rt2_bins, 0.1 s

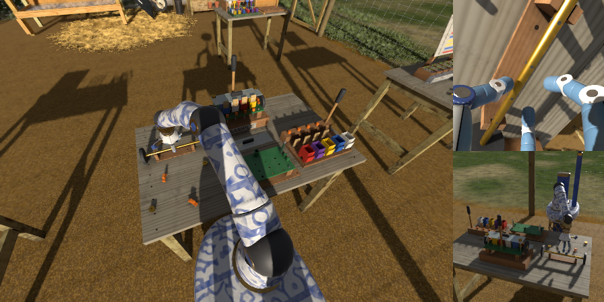R 711 161 78, 34 0 -94, 94 -1 34, 42, tips 0 -29 146, 26 15 147, -25 15 147. Base. Camera 11 123 784, 60 -23 -77, -36 -93 0

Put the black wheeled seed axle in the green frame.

0 128 128 123 127 128 127 194 128 129 128 127 128 128 129 128 128 128 128 128
